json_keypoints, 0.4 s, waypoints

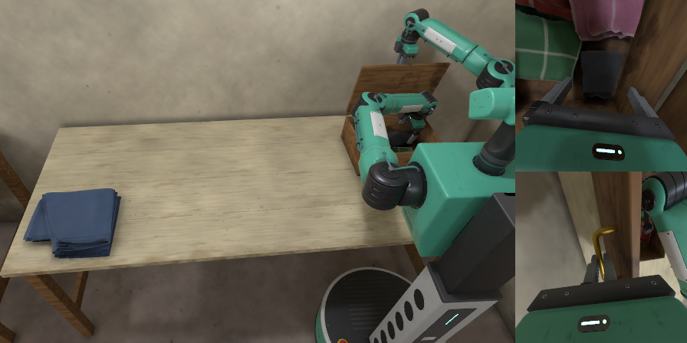R 772 -41 369, 0 0 -100, -100 -5 0, 10. L 674 -139 87, 21 1 -98, 98 7 21, 108. Base. Camera -552 677 1169, 67 -6 -74, -6 -100 3
{"right": {"points": [772.2, -41.6, 489.0, 786.5, -40.5, 368.9, 756.8, -42.1, 369.0]}, "left": {"points": [649.6, -139.2, 204.0, 736.6, -134.0, 99.7, 612.0, -143.1, 73.5]}, "base": [0.0, 0.0, 0.000]}

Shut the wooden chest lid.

{"right": {"points": [772.0, -42.2, 490.6, 785.1, -41.2, 370.5, 758.1, -42.7, 370.6]}, "left": {"points": [609.3, -108.5, 297.8, 694.8, -104.3, 192.3, 569.7, -111.6, 167.9]}}
